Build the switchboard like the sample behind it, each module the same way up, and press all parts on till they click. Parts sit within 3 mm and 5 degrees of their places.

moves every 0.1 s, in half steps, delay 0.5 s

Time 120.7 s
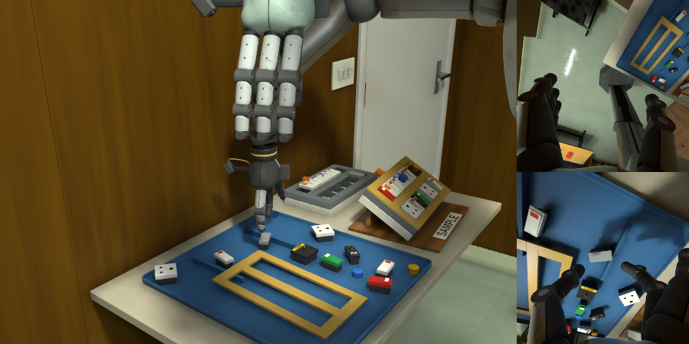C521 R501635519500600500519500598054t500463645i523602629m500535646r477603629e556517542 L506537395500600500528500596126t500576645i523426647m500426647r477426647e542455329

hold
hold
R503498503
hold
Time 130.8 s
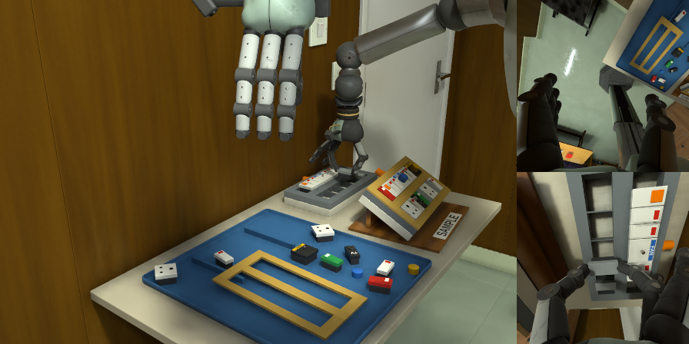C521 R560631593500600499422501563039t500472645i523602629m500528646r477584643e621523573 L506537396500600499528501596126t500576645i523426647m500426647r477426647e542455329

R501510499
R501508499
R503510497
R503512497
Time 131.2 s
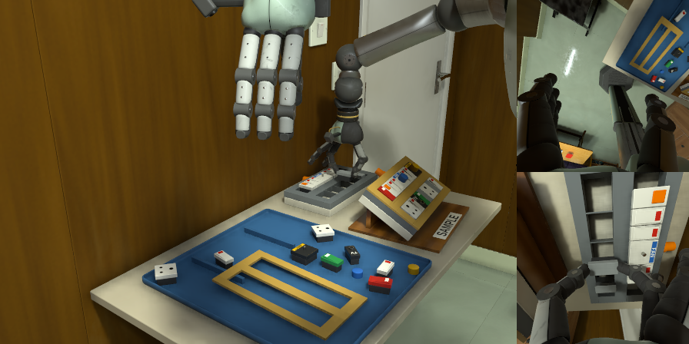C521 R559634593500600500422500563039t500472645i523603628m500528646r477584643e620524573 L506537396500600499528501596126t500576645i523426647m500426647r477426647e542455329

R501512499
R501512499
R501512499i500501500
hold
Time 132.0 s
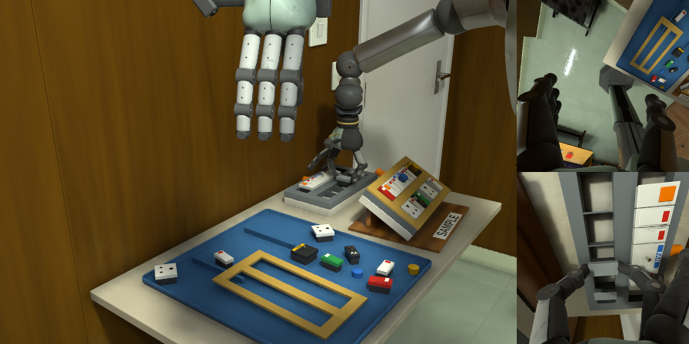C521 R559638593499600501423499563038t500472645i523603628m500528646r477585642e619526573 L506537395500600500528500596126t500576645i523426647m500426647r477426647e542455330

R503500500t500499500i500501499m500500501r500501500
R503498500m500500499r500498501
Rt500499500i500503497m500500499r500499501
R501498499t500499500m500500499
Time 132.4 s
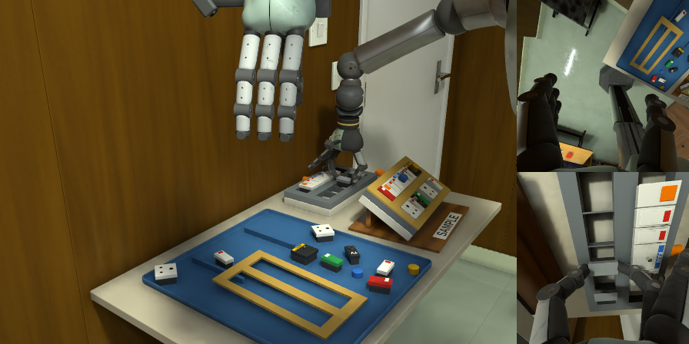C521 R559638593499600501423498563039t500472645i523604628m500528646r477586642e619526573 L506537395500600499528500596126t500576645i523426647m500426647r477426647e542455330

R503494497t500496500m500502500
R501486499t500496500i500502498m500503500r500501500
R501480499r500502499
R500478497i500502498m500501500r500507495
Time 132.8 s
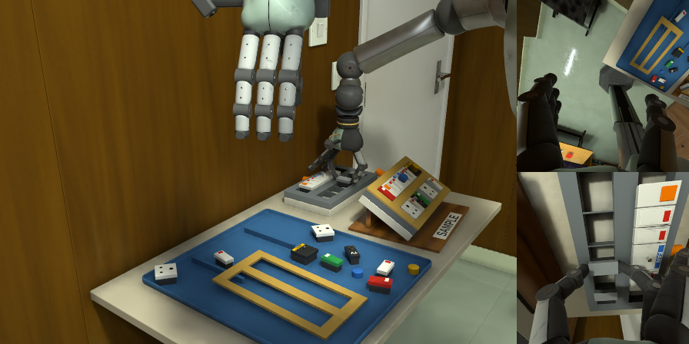C521 R559638593499600501422499563043t500470645i523602629m500531646r477586642e619526573 L506537396500600499527501596126t500576645i523426647m500426647r477426647e542455330

R502480496m500499500r500510493
R503488497r500507495
Rr500508494
Rr500506495
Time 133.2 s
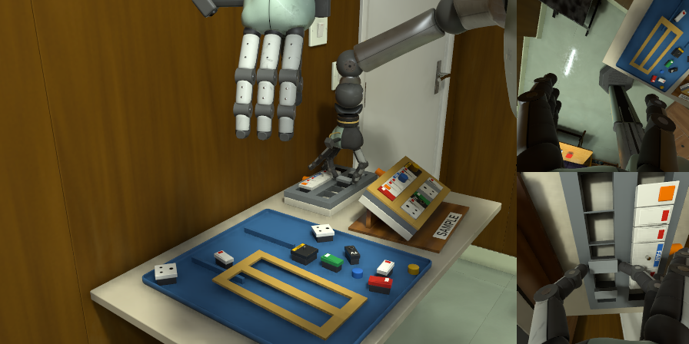C521 R560635593500600500422500563048t500467645i523601630m500533646r477586642e620525573 L506537396500600499527501596126t500576645i523426647m500426647r477426647e542455329

Rm500500501r500506495
Rt500502500i500502498m500499501r500505496
Rt500505500m500495500
Rt500509500m500492500
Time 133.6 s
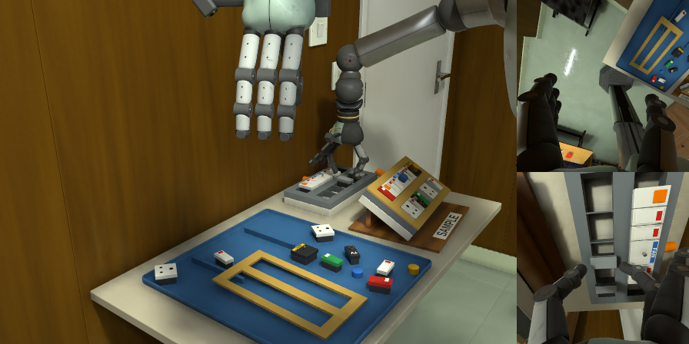C521 R560633593500600500422500563048t500466645i523601631m500532646r477595635e621524573 L506537396500600499528501596126t500576645i523426647m500426647r477426647e542455329

Rt500511500i500502498m500490500
Rt500512500m500489500
Rt500502499i500502498m500496499
R501498499t500506498i500500499m500491497r500499500
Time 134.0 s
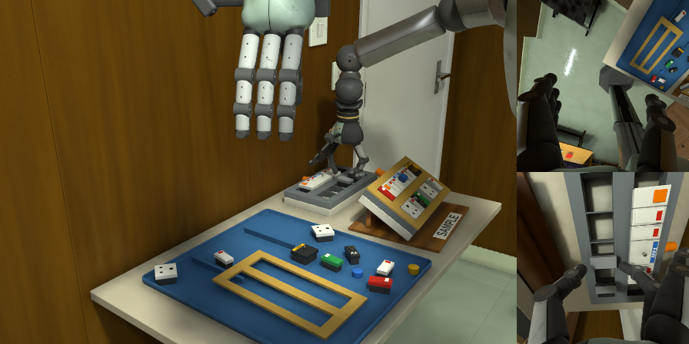C521 R560633593500600500422500563046t500468645i523601631m500531647r477601631e621524573 L506537396500600499528501596126t500576645i523426647m500426647r477426647e542455329

Rt500502500i500503498m500498500r500502498
Rt500501500m500499500
Rt500503499i500502498m500496499r500503498
Rt500501501i500502498m500499501r500503497
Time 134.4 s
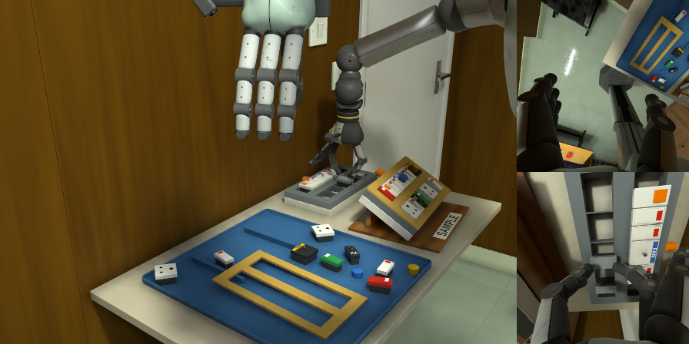C521 R560633593500600500422500563024t500478645i523600631m500520647r477601631e621524573 L506537396500600499528501596126t500576645i523426647m500426647r477426647e542455329

Rt500501500i500501499m500499500
Rt500504500i500498502m500495499r500499500
R501508499t500501501i500501499m500500501r500502499
R501518499t500502500i500499500m500497500r500501500
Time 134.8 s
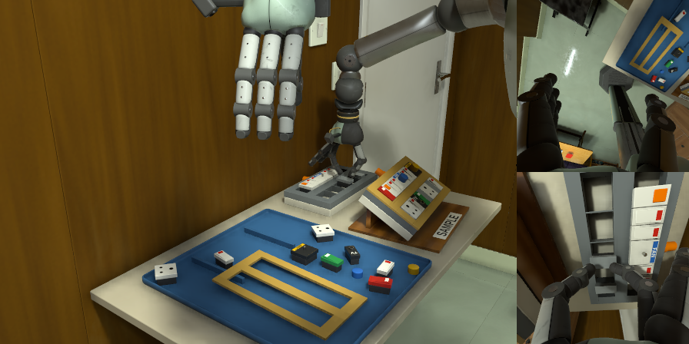C521 R560633593500600500422500563019t500480644i523601630m500517646r477600632e621524573 L506537396500600499528501596126t500576645i523426647m500426647r477426647e542455329

R500526497t500499500i500501499m500503501r500502499
R500532494t500499500e477508499
R500532494m500506503e482510498
R502532496499498499500e484512498
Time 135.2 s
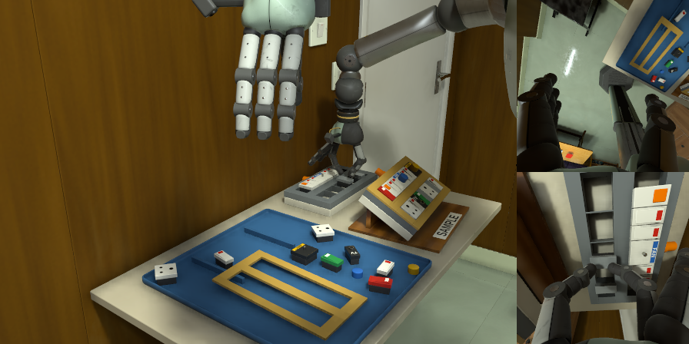C521 R560634593500600500422500563013t500483644i523601630m500514645r477601630e620524573 L506537396500600499528501596126t500576645i523426647m500426647r477426647e542455329

Rt500502500i500498502m500500502r500499501
Rt500506499i500494505m500495500r500496503
Rt500507498i500494505m500493499r500493506
Ri500494505r500494505
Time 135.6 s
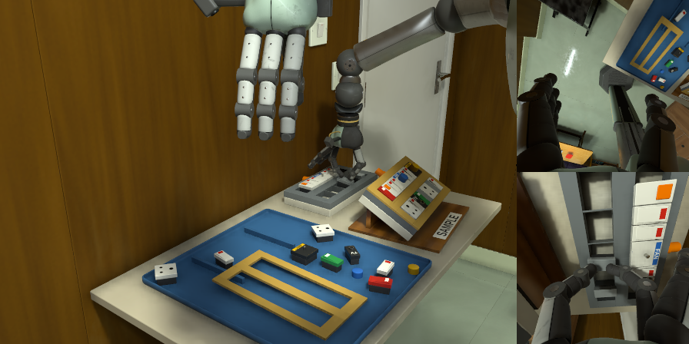C521 R560636593499600501423499564013t500482644i523602629m500512643r477602629e618525573 L506537395500600500528500596126t500576645i523426647m500426647r477426647e542455330

R499524499i500494505r500494505
R497496500i500493505r500494505
R496472501i500493505r500494504
R499470501t500495504i500510492m500511505r500509492
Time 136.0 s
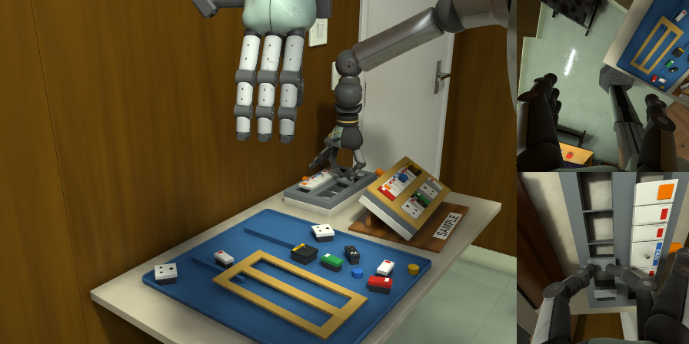C521 R560636593501600500422500563007t500484643i523598633m500508642r477599632e618525573 L506538395500600500528500596126t500576645i523426647m500426647r477426647e541455330

Rt500494503
Rr500510492
hold
hold
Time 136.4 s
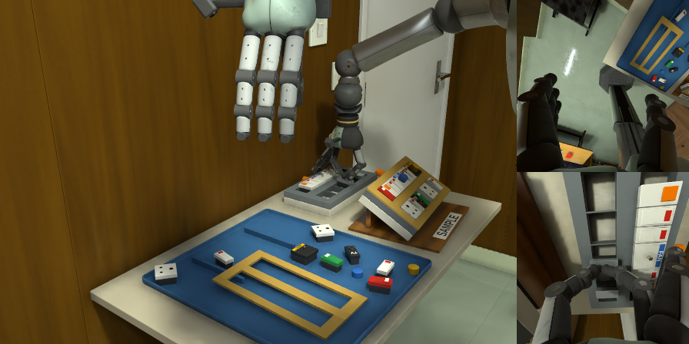C521 R559635593501600500422501563000t500488642i523591639m500505642r477591638e619524573 L506538396500600499527501596126t500576645i523426647m500426647r477426647e542455330

hold
hold
hold
R503496497
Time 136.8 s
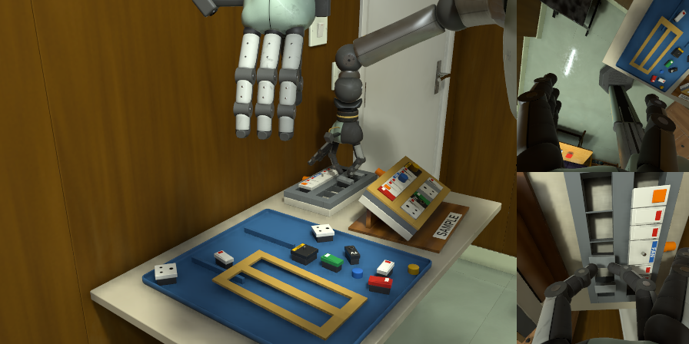C521 R560633593500600500422500563015t500483644i523602630m500516647r477602629e620523573 L506537395500600500527500596126t500576645i523426647m500426647r477426647e542455329

hold
hold
hold
hold
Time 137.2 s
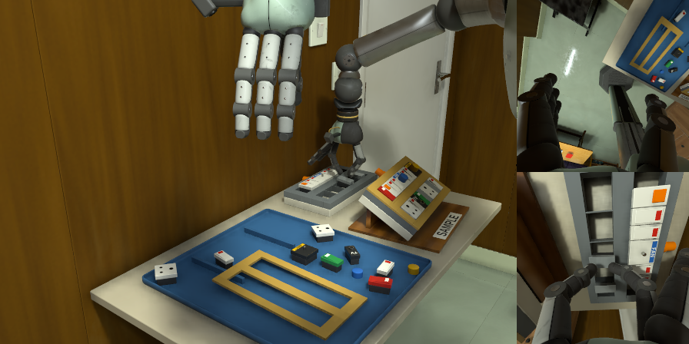C521 R559633593500600500422500563016t500482645i523603629m500516647r477602629e620523573 L506537396500600499528501596126t500576645i523426647m500426647r477426647e542455330

R501502499
R501510499
R501518499
R500526497
R502530496
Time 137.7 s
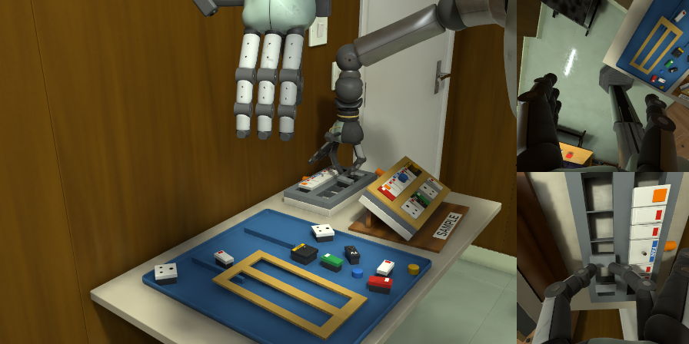C521 R560633593500600500422500563016t500482645i523603629m500516647r477602629e620523573 L506537396500600499527501596126t500576645i523426647m500426647r477426647e542455329

R502532496m500502501 L501500499
R502530496
R501526499m500503502
Rm500503503
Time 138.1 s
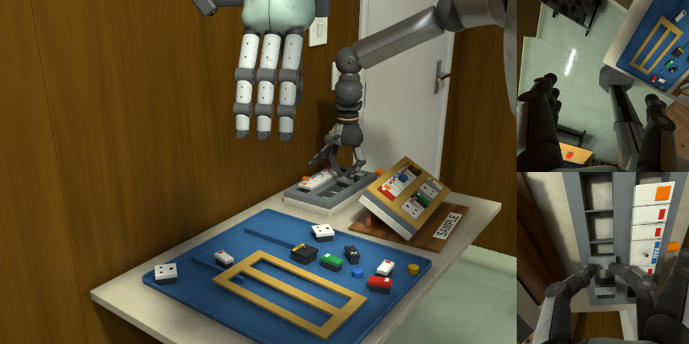C521 R560635593500600500422500563016t500481645i523603629m500515646r477602629e619524573 L506537396500600499528501596126t500576645i523426647m500426647r477426647e542455330

Rt500500502
hold
R501520499t500495502m500508503
R501498499t500490503m500513503
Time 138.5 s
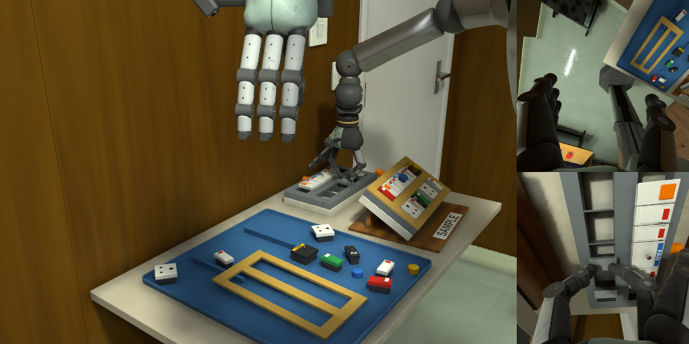C521 R560637593500600500422500563016t500482644i523603629m500516645r477602629e618525573 L506537395500600500528500596126t500576645i523426647m500426647r477426647e542455330

R499474496500496500500t500485502m500518502
R491460481501480501500t500484501m500522501
R483460458501462501500t500488499m500512499
R475472438501448501500m500504499
R469480430500438500500
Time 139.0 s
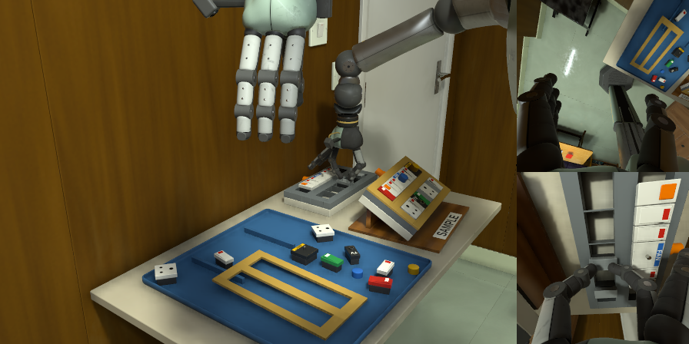C521 R560636593500600500422500563016t500482644i523603629m500516646r477602629e618525573 L506537395500600500528500596126t500576645i523426647m500426647r477426647e542455330

R468488428500434500500
R471494426500432500500
R478496424500434500500e473500498
R483496420499436499500e470498498
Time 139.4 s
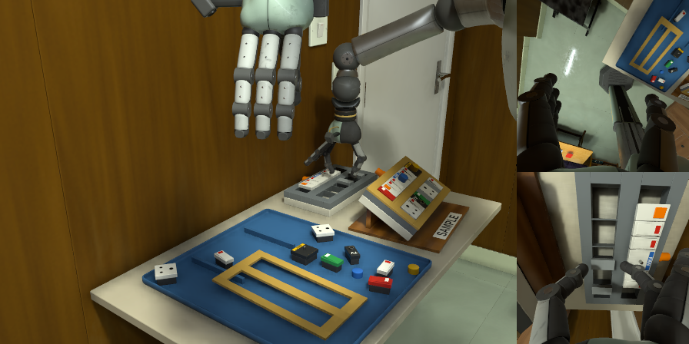C521 R556630587500600500411500546053t500466646i523603629m500536647r477602629e620523573 L506537396500600499527501596126t500576645i523426647m500426647r477426647e542455329

R485496418500436500500e470500498
R488498415500434500500
R490498411500432500500
R493500408499434499500
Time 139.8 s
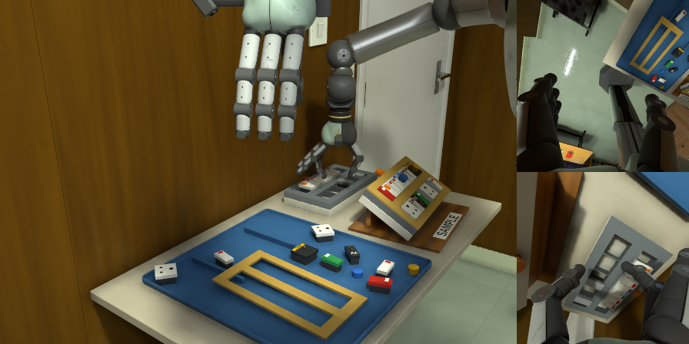C521 R550628571500600500400500496055t500463645i523603629m500536647r477602629e615523573 L506537396500600499527501596126t500576645i523426647m500426647r477426647e542455329

R496504408500434500500
R497504404500434500500
R501506402500436500500
R506508401500436500500e444514481
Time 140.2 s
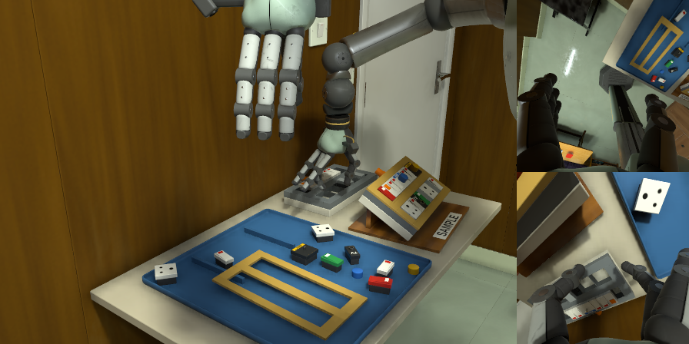C521 R547628553500600500414500449055t500463645i523603629m500536647r477602629e609524572 L506537396500600499528501596126t500576645i523426647m500426647r477426647e542455329

R509510396499434499500e437516477
R510512397499436499500e432518471
R511518407500444500500
R509520428500456500500
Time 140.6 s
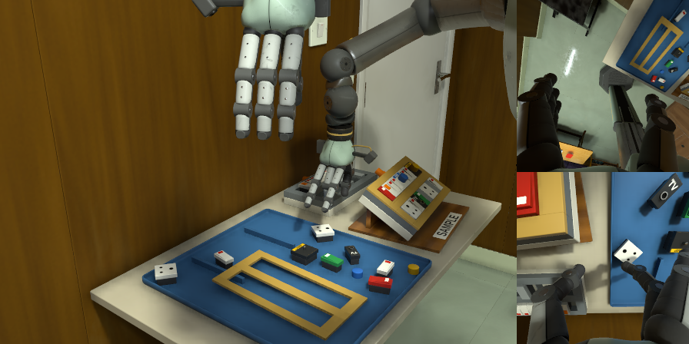C521 R546628532500600500450500413055t500463645i523603629m500536647r477602629e599527569 L506537396500600499528501596126t500576645i523426647m500426647r477426647e542455329

R509522451499470501500
R506522478499486501500
R504514493500496500500
R503506497
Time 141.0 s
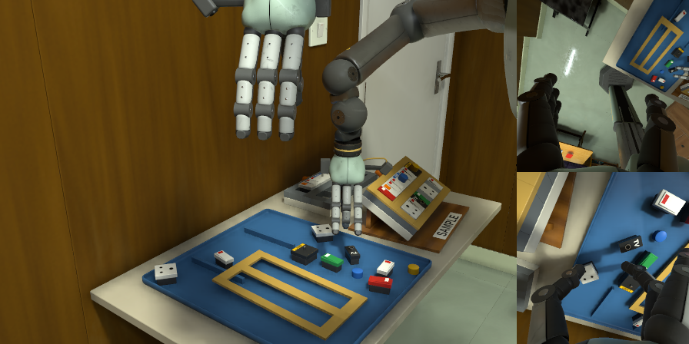C521 R548631510501600500497500400055t500463645i523603629m500536647r477602629e585531563 L506537395500600499527501596126t500576645i523426647m500426647r477426647e542455329

hold
hold
hold
hold
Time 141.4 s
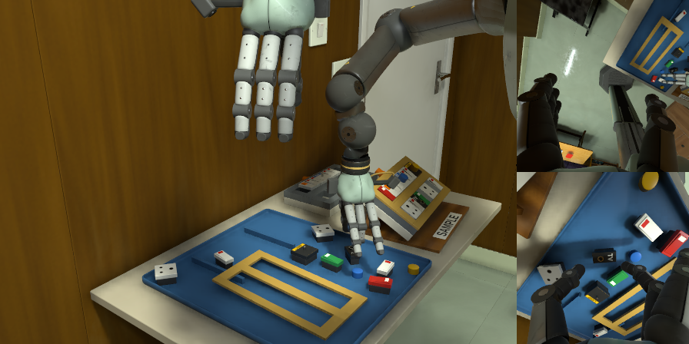C521 R549636501500600500516500401055t500463645i523603629m500536647r477602629e580535560 L506537395500600499528500596126t500576645i523426647m500426647r477426647e542455329

R501500501
R503500503
hold
hold
hold
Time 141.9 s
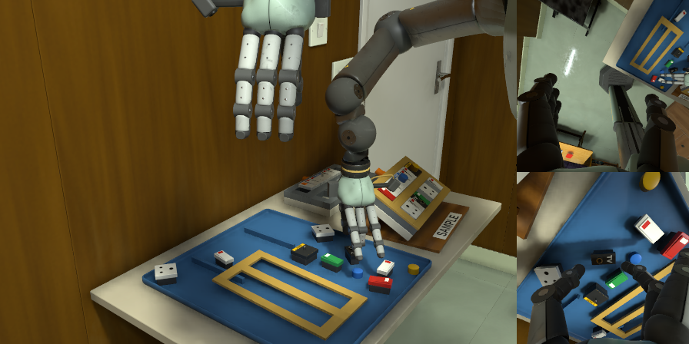C521 R549637501500600500516500401055t500463645i523603629m500536647r477602629e580535560 L506537395500600499528500596126t500576645i523426647m500426647r477426647e542455329

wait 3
R503512497
R503524497500502500500
R503528497
R501526499
R501520499
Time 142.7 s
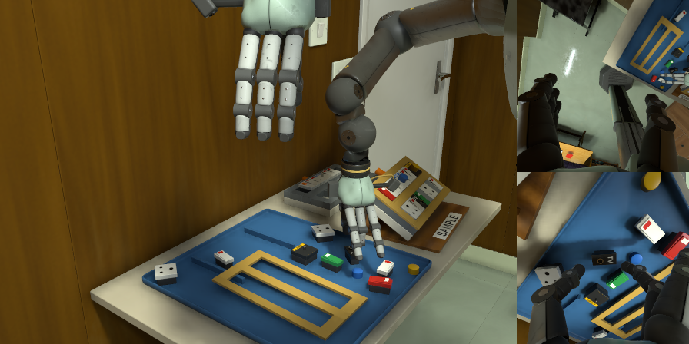C521 R549637501500600500516500401055t500463645i523603629m500536647r477602629e581535560 L506537395500600499528500596126t500576645i523426647m500426647r477426647e542455329

R503510500
R503504500
hold
hold
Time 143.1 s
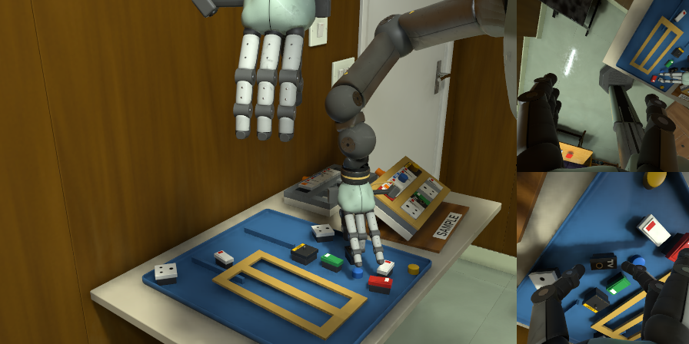C521 R549642501501600500515500401055t500463645i523603629m500536647r477602629e580538558 L506537395500600499528500596126t500576645i523426647m500426647r477426647e542455329

Rt500502500m500498500
Rt500505500m500494500
hold
Rt500505500m500494500
